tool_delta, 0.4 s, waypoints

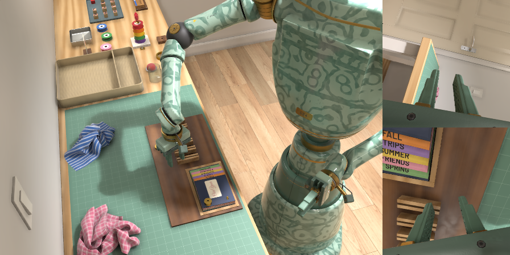R -107 1062 931, 1 100 0, -78 1 -63, 40. L 284 1054 704, -70 10 -71, -7 -99 -7, 24. Base. Camera 1125, -4 70 71, 100 5 0

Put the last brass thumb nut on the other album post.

R370487505500500444500 L500500500500500500500
